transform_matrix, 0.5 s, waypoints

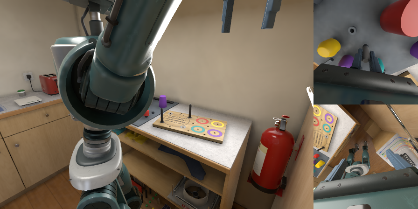R 360 -209 1374, 0 0 -100, 0 -100 0, 110. L 244 600 901, 0 0 -100, 98 -21 0, 20. Base. Camera 53 -533 1341, 26 89 -37, 96 -29 -2
right matrix: 1.000 0.000 0.000 0.360 0.000 -1.000 0.001 -0.209 0.000 -0.001 -1.000 1.374; gripper: 0.110
left matrix: 0.213 0.977 0.003 0.244 0.977 -0.213 0.000 0.600 0.000 0.003 -1.000 0.901; gripper: 0.020
base: 0.000 0.000 0.000

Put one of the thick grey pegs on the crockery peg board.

left matrix: 0.214 0.977 0.003 0.244 0.977 -0.214 -0.001 0.600 0.000 0.003 -1.000 0.930; gripper: 0.000
